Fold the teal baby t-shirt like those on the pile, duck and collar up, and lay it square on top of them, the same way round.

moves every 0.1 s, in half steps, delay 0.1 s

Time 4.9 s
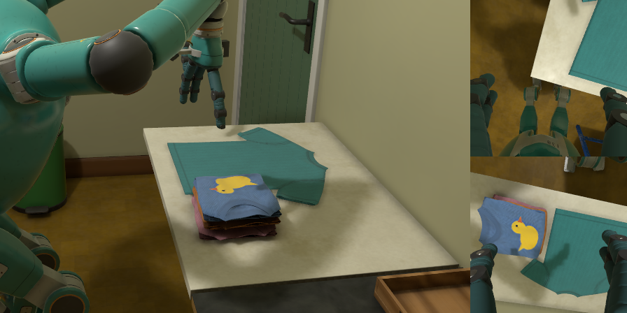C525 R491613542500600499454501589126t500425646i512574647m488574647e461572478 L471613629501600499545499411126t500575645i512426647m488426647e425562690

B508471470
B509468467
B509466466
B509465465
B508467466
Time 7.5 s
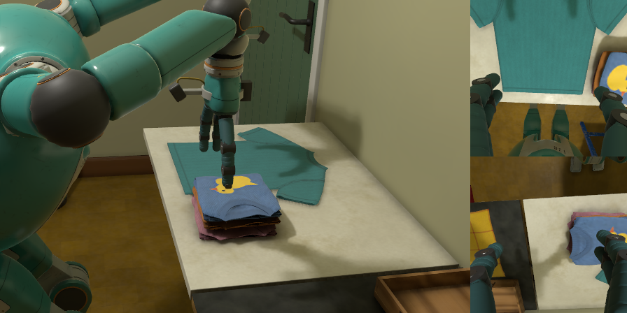C525 R498613485500600499478501597120t500431647i512568648m488568648e453572429 L504615582500600499522499402121t500569647i512431648m488431648e470564650

Rt500504499i500497499m500497499 L514512535i500503499m500503499
Rt500508500i500496500m500496500 L514512537t500492500i500507500m500507500
Rt500504500i500496500m500496500 L516512539t500497500i500504500m500504500
Rt500506500i500491500m500491500 L516512541500498500500t500495500i500508500m500508500
Rt500503501i500498500m500498500 L516514541t500493500i500504500m500504500
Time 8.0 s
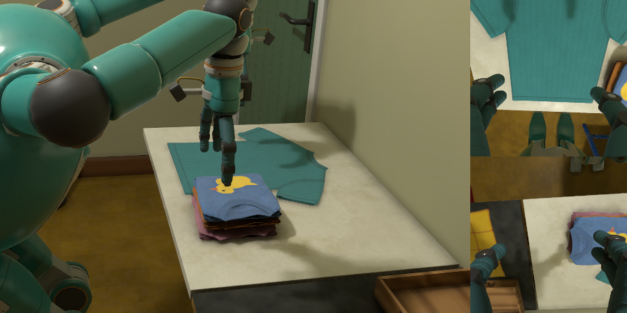C525 R498613485500600499478501597107t500438645i512562647m488562647e453572429 L508619592500600499522499402106t500562646i512439647m488439647e468567656

Rt500508502i500493501m500493501 L516514541t500491500i500507500m500507500
Rt500503500i500495500m500495500 L516514541t500492500
Rt500508499i500492500m500492500 L516514541t500493500i500508500m500508500
Rt500507499i500491500m500491500 L516514541t500494500i500505500m500505500
Rt500508500i500493500m500493500 L516514543t500494500i500508500m500508500
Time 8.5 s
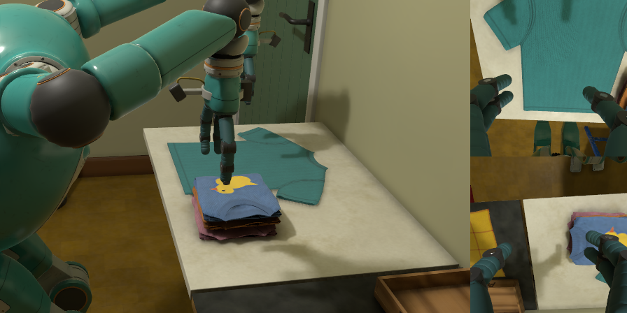C525 R498613485500600499478501597090t500446646i512553647m488553647e453572429 L513622604500600499522499403087t500552646i512448647m488448647e465571662

Rt500506500 L516514543t500494500i500505500m500505500e489500515
Rt500506500i500493500m500493500 L516512541t500494500i500508500m500508500e489502515
Rt500506500i500496500m500496500 L516510541t500494500i500505500m500505500
Rt500507500i500492500m500492500 L516514541t500494500i500508500m500508500
Rt500507500i500495500m500495500 L516514539502498500500t500497500i500505500m500505500
